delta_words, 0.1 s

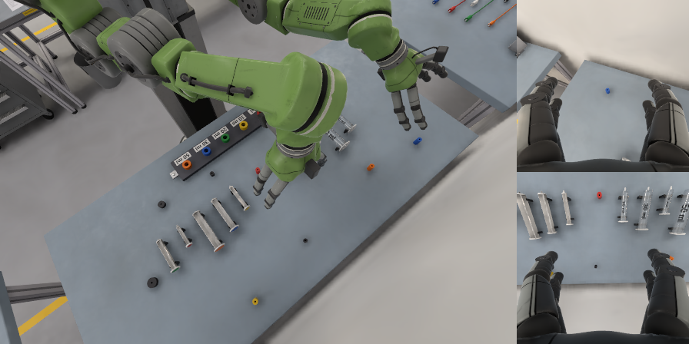R 34 465 175, 0 100 0, 79 0 62, 126, tips 18 -74 147, 18 74 147, -18 74 147, -18 -74 147. L 379 498 382, 72 64 -27, -46 16 -87, 126, tips 18 74 147, 18 -74 147, -18 -74 147, -18 74 147. Base. Camera 675, -7 93 37, 100 7 0

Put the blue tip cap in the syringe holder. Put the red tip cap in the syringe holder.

R right 0 L down 16 away 20 tipnear 2 ccw 4 tipleft 7i500500500m500500500 B500500500
